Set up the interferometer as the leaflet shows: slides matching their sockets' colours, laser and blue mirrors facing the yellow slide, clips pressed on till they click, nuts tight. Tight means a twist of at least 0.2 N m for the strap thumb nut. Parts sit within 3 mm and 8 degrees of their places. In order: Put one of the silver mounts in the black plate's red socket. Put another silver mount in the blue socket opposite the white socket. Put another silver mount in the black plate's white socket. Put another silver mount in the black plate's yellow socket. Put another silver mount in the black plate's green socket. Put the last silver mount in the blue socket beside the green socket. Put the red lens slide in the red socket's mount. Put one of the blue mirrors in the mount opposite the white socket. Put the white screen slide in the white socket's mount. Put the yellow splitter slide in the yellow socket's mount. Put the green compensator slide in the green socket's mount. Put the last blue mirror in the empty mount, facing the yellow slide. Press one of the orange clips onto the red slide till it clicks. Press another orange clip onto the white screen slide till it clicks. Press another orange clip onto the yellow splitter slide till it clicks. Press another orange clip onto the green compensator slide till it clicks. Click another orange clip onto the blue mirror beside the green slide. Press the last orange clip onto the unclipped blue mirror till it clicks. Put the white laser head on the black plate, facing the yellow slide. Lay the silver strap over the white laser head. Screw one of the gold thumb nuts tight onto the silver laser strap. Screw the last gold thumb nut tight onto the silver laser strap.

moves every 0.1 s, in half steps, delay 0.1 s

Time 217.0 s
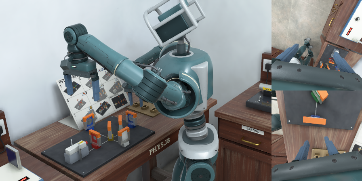C522 R485708717500600500408500539048e537641766 L444619546499600500417499556110e501599511

R584510589500490500500
R586512585500490500500e617432461
R588516583500492498500e604438454
R593520573500492500500
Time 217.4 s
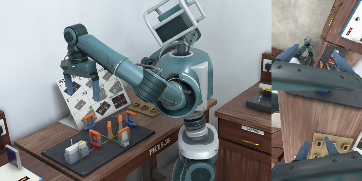C522 R504711736500600499406500533048e565625760 L444619546499600500417499556110e501599511

R601526564502490500500
R604532554502490500500
R607536546500490498500e543462457
R605544542500492498500e530476468
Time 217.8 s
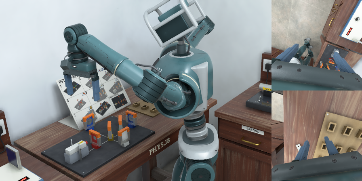C522 R526717748499600500404500526048e581612749 L444619546499600500417499556110e501599511

R601550540500492500500e520486479
R590550535500494500500e511498491
R574546530e504506500
R550532524e502508502
